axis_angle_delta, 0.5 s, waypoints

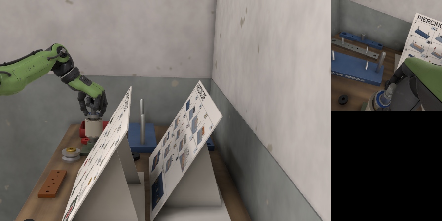R 478 -380 138, 22 11 -97, 45 -89 0, 21, tips 15 21 124, 15 70 125, 7 45 63, -10 43 56. Base. Camera -558 -1368 518, 80 54 -25, 57 -82 3

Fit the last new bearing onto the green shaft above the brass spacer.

position: 0.0 0.1 -0.9; rotation: 0.03 0.14 0.99 1.1; gripper: 0.7; thumb: 0.0 0.1 0.0; index: 0.0 -0.1 0.0; middle: 0.0 0.0 0.0; ring: 0.0 0.0 0.0
base: 0.0 0.0 0.0
